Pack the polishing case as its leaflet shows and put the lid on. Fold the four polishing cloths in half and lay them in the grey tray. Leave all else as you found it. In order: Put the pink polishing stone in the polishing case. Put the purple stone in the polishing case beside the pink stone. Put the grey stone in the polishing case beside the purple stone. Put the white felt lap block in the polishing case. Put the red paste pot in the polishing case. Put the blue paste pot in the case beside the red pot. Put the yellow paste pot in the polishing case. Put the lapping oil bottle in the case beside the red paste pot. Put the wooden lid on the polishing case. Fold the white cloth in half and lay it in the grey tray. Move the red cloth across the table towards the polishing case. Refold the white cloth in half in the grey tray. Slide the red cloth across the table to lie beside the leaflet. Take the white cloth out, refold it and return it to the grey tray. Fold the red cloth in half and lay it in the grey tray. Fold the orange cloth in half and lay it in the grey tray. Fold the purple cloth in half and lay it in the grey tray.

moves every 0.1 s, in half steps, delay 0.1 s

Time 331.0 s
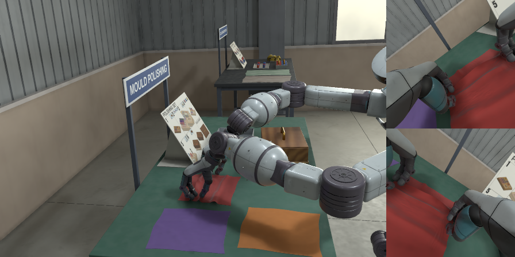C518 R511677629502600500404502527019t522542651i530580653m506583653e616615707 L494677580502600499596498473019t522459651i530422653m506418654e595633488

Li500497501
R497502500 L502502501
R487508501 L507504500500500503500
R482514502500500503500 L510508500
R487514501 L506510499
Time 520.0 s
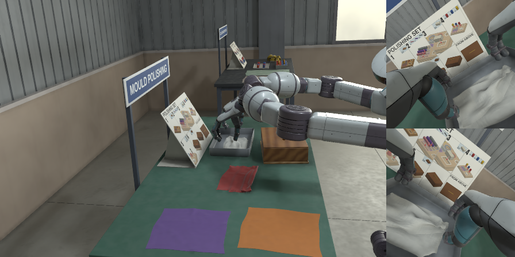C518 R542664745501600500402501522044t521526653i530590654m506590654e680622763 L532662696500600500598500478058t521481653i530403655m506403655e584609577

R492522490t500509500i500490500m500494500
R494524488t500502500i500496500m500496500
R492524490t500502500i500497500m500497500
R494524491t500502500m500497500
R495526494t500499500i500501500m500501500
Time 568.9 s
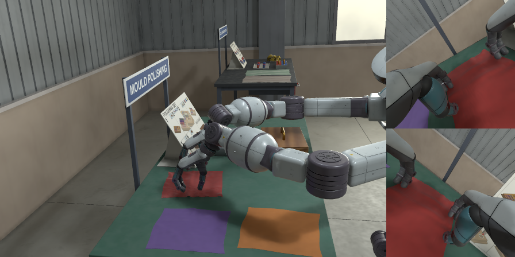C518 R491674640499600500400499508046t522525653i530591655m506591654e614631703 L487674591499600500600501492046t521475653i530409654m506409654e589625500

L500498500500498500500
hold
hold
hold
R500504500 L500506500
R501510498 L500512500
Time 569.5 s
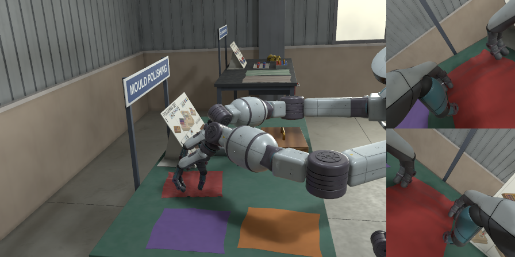C518 R491674640499600500400499508046t522525653i530591655m506591654e614631703 L487674591499600500600501493046t521475653i530409654m506409654e589624500

R501516498 L499518502
R501520498 L499518502
R501518498 L500516503e500500500
R501514498 L502514501
hold
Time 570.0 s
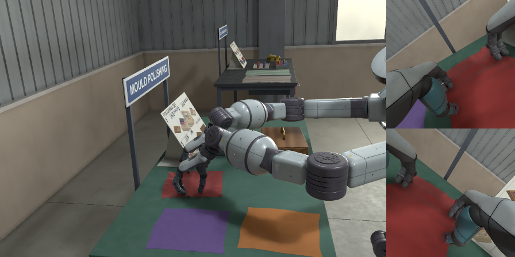C518 R491678640499600500400499508046t522525653i530591655m506591654e614633703 L487678591499600500600501493046t521475653i530409654m506409654e589626500

R500502500
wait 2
R500502500 L500502500
R500504500 L500504500
R500506500 L500506500
R500506500
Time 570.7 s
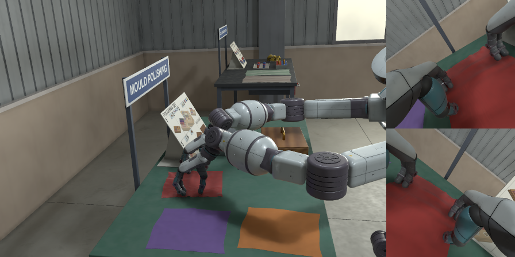C518 R491678640499600500400499508046t522525653i530591655m506591654e614634703 L487678591499600500600501493046t521475653i530409654m506409654e589626500

R500508500 L498508499t500501500
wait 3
Ri500499500
Rt500499500
hold
hold
L499508502500500500500
L497508500500500497500t500502500
hold
R498510499
Ri500498499 L500510500t500499501m500499501
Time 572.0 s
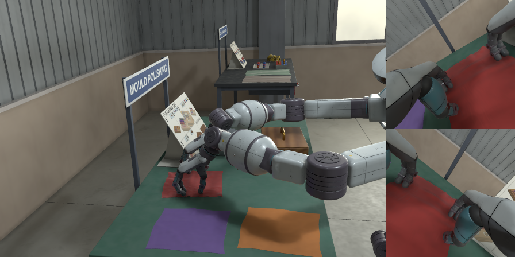C518 R491678640499600500400499508046t521525653i530592655m506591654e614634703 L487678591500600500600500493047t521476653i530409654m506409654e588626501

R498508499 Lt500499500
Rt500499500 Li500500501
Ri500501500
Lt500499500
Ri500501501 L498510499
R499508502i500501501 Lm500498500
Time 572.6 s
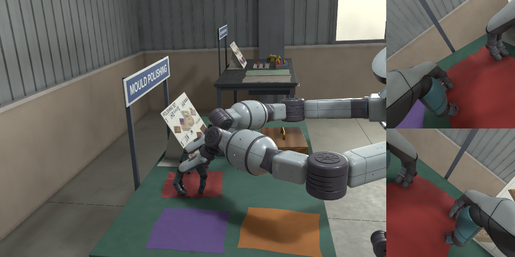C518 R491678640499600500400499508045t521525653i530590654m506591654e614634703 L487678591500600500600500493046t521475653i530409655m506409655e589626501

hold
hold
Rt500503500i500497500m500497500 Lt500497500i500505500m500504500
Rt500504500i500495500m500496500 Lt500495500i500506500m500505500
Rm500496500 L500510500500500500500t500495500i500507500m500505500
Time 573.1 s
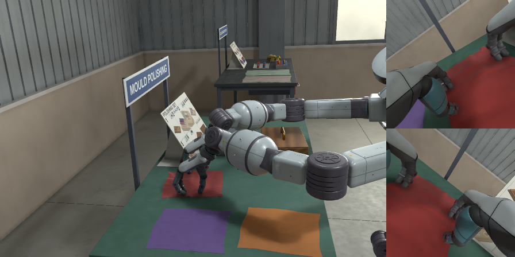C518 R491678640499600500400499508044t521525653i530589655m506590654e614634703 L487678591500600500600500493043t521473653i530410655m506410654e589626501

Rt500505500i500495500m500496500 Lt500496500i500504499m500505500
Rt500505500i500494500m500496500 Lt500496500i500502499m500505500
Rt500505500i500494500m500496500 Lt500496500m500505500
Rt500504500i500493499m500496500 Lt500496500i500499500m500505500
Rt500504500i500492499m500496500 Lt500495500m500505500
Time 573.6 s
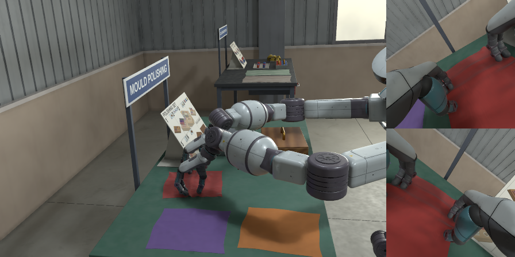C518 R491678640498600500400498508033t521531653i530586656m506583654e614634703 L487678591500600501600500493033t521469653i530413654m506418655e589626501

Rt500504500i500492499m500496500 Lt500495500m500505500
Rt500504500i500495500m500496500 L497508498t500494500m500505500
Rt500505500i500495500m500496500 Lt500498499m500505500
Rt500505500i500495500m500496500 L496510499m500505500
Rt500506500i500495500m500496500 Lm500505500
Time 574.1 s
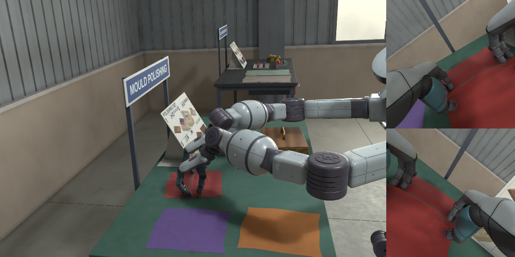C518 R492678640499600500400499508022t521534654i530575655m506577654e614634703 L488678591500600501600500493027t521467654i530413655m506426655e589626501

Rt500508499i500495500m500496500 Lt500499500m500505500
Rt500509499i500495500m500495500 Lm500505500
Rt500510499i500494500m500495500 L498510499m500506500
R497508500i500494500m500495500 Lm500506500
Rt500509499i500494499m500495500 Lm500506500
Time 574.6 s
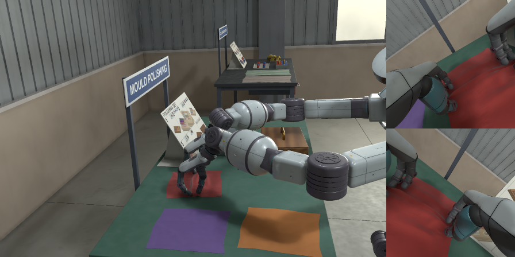C518 R492678640499600500400500508010t521538654i530568655m506570654e614634703 L487678591499600500600501493024t521467654i530413655m506433655e589626501

Rt500509499i500494499m500495500 L498512499t501493499i500503500m500502499
Rt500509499m500495500 Lt501484496i500509498m501505497
Rt500509499m500495500 Lt502477493i500515496m501507495
Rt500509499m500496500 Lt502477493i500513497m501507497
Rt501510499 Lm500505498
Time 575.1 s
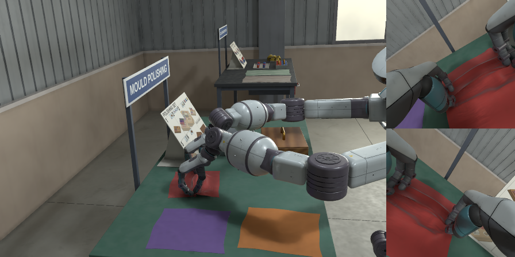C518 R492678639499600500400499508000t521543655i530562655m506563655e614634703 L487679591499600500600501493000t523449649i530425652m506439652e589626501

Rt501512498 Lt500493498i500504499m500505498
Rt501510497i500497499m500497499 Lt500493498i500504499m500507498
Rt502519494i499490496m500494497
Rt503527490i499484494m501492496 Lt500492498i499505499m500508498
Rt503532488i499482492m501491495 Lt500492497
Lt500491497i500506498
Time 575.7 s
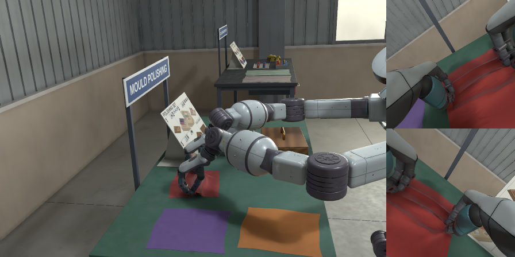C518 R492678640499600500400499508000t521545655i530562655m505561655e614634703 L487679591499600500600501492000t524444649i530429652m506441653e589626501

Ri496484493 Li500507498
Lt500491497
Rt504529489
Ri501484493 Lt500490496i500507498
hold
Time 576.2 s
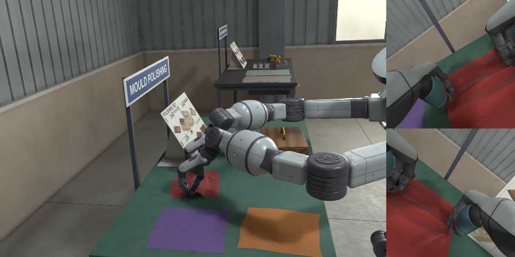C518 R492678639499600500400499508000t516547654i527561654m504563655e614634703 L487679591499600500600501492000t523444649i530429652m505442653e589626501

hold
Li500508497
hold
R497508500
hold
R497506500
hold
hold
R499506502
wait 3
R498502499 L500504497
R498498499 L500500497
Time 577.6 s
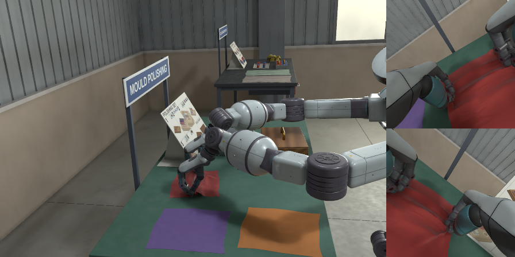C518 R491678640499600500400499508000t518548654i531560654m505562655e614634703 L487679591499600500600501492000t523444649i530430652m505442653e589626501

R498492499 L501494498
R498486499 L501488498
R500478500 L500478500
R500474500 L500472500
R500472500 L502470501m501501499
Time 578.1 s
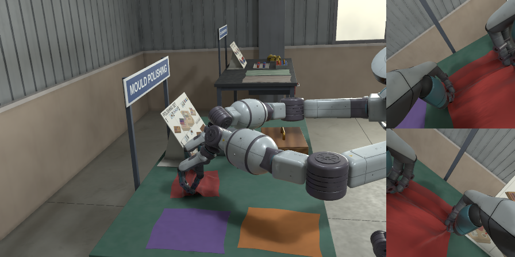C518 R491675639499600500400499508000t518549654i531560654m505562655e614633703 L487676591500600500600500493000t523443649i530430652m506446652e589625500

R498474499 L502472501498502499500
R498474499 L500472500
R500474500 L499472502500500500500e498482503
R500476500e500482500 L500476500e500482500
R500480500 L500478500
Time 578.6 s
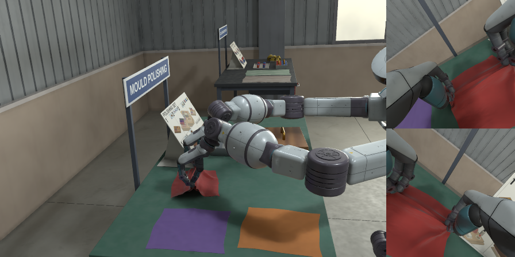C518 R491668639499600500400499508000t518549654i531560654m505562655e613630702 L487669591500600500600500492000t523443649i530430652m507446651e589622501

R500484500 L500484500
R500492500 L500492500
hold
L500498500
hold
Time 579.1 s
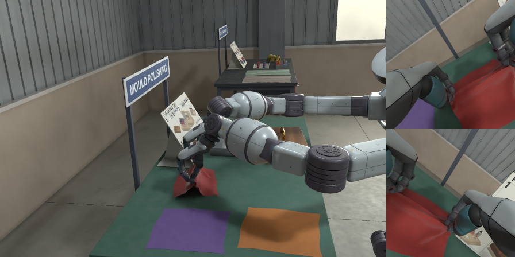C518 R491665639499600500400499508000t518549654i531560654m505562655e613627702 L487666591500600500600500492000t523443649i530430652m507446651e589620501

hold
hold
R502496501 L500496500
R502490501 L500492500
R503482500502502501500 L500484500
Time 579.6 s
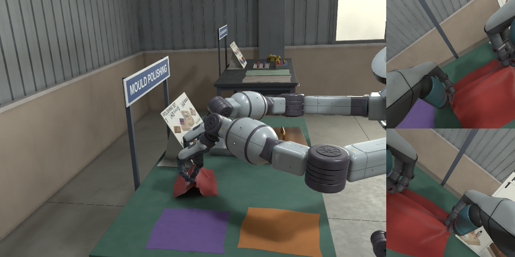C518 R491665639499600500400499508000t518549654i531560654m505562655e613627702 L487665591500600500600500492000t523443649i530430652m507446651e589620501

R503478500 L502478501500502500500
R504472498 L502472501
R504468501 L502468501
R506464502500502500500 L502464501500502500500
R506462502 L503464502
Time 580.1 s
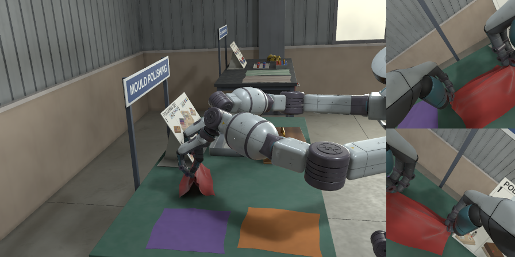C518 R492658639499600501400499509000t518549654i531560654m505562655e613625702 L488659591500600500600500491000t523443649i530430652m507446651e589618501

R509462501498502499500e502476504 L504464501e502478501
R509464501498502499500 L505464503500502500500
R509464504500504500500 L505462503500504500500
R509464504 L505464506
R511464505500504500500 L505464506498504499500
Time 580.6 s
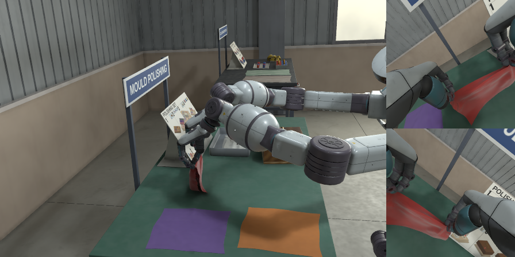C518 R494649640499600500401499511000t518549654i531560654m505562655e614620703 L489650592500600500599500489000t523443649i530430652m507446651e589614501

R513466506501504498500 L507466507
R514466508501504498500 L507466507500504500500
R514466508500504500500 L509464509
R514466508500504500500 L509464509500504500500
R516468509e508478510 L509468509500504500500e499480502
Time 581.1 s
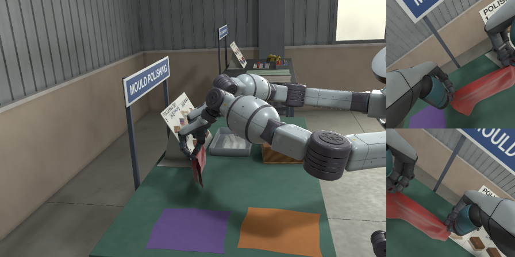C518 R497640641499600500401499514000t518549654i531560654m505562655e615616705 L491641594500600500599500486000t523443649i530430652m507446651e589610502

R513472509500502500500 L507474507500504500500
R510478507500502500500 L507476507
R508482503500502500500 L505482506500502500500
R506488502 L502488504
hold
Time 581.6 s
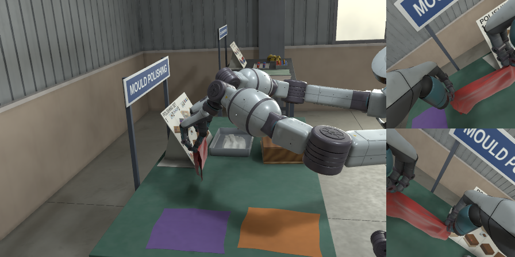C518 R500634643498600500401498516000t518549654i531560654m505562655e616612707 L493635596499600500599500483000t523443649i530430652m507446651e589607503

R500498500
hold
R500500500500502500500
hold
hold
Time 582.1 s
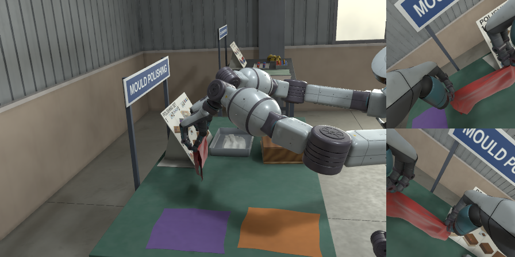C518 R500634643499600500401499517000t518549654i531560654m505562655e616612707 L492634596500600500599500483000t523443649i530430652m507446651e589607503

hold
hold
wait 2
R504502498 L504502498
R509506494 L509506494500502500500
R516510491 L514510490
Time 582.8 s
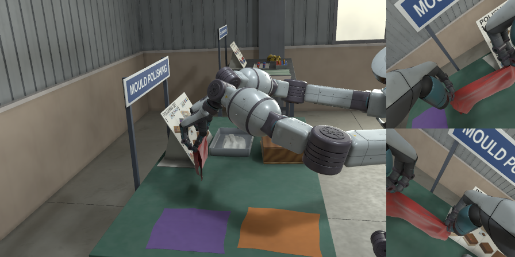C518 R501634643499600500401499517000t518549654i531560654m505562655e616612707 L493634596500600500599500483000t523443649i530430652m507446651e589607503

R521514488500502500500 L519514487
R525516486 L524518483500502500500
R530520482 L527522480
R531520480500504500500 L528522481501504498500
R531522480e504506508 L528524481e514508466
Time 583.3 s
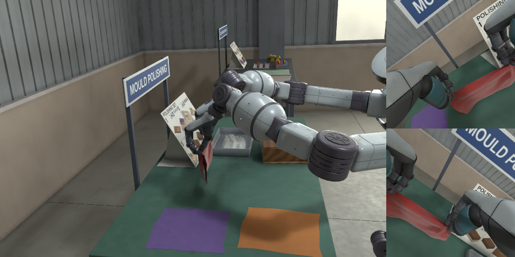C518 R506638640498600500402498518000t518549654i531560654m505562655e617614710 L498638592499600500598501482000t523443649i530430652m507446651e591609497

R528526481e503506507 L523528482
R523530482500502497500e502510504 L515534481498502499500
R510536485e498516499 L502538487
R495538489 L490538490
R482536495 L476534496
